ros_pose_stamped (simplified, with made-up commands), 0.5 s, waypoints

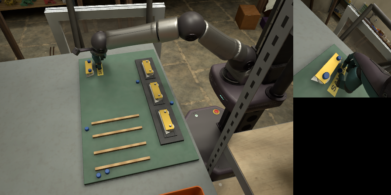R 696 -204 24, 0 0 -100, 17 -99 0, 9, tips 17 30 106, 18 65 107, 6 43 73, -10 40 65, -22 39 59. Base. Camera 655 669 737, -15 -65 -75, -97 23 1
pose: {position: {x: 0.6956, y: -0.2044, z: 0.0236}, orientation: {x: -0.996, y: -0.087, z: -0.001, w: 0.002}}
gripper: {position: 0.0095}
thumb: {thumb_x: 0.0170, thumb_y: 0.0297, thumb_z: 0.1056}
index: {index_x: 0.0176, index_y: 0.0648, index_z: 0.1070}
middle: {middle_x: 0.0065, middle_y: 0.0435, middle_z: 0.0734}
ring: {ring_x: -0.0098, ring_y: 0.0403, ring_z: 0.0650}
little: {little_x: -0.0215, little_y: 0.0391, little_z: 0.0590}
base: {forward: 0.0000, left: 0.0000, turn_left: 0.000}

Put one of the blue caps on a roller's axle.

pose: {position: {x: 0.6989, y: -0.2055, z: 0.0103}, orientation: {x: -0.996, y: -0.089, z: -0.003, w: 0.001}}
gripper: {position: 0.0075}
thumb: {thumb_x: 0.0171, thumb_y: 0.0314, thumb_z: 0.1054}
index: {index_x: 0.0178, index_y: 0.0619, index_z: 0.1067}
middle: {middle_x: 0.0065, middle_y: 0.0435, middle_z: 0.0733}
ring: {ring_x: -0.0098, ring_y: 0.0403, ring_z: 0.0649}
little: {little_x: -0.0214, little_y: 0.0391, little_z: 0.0589}
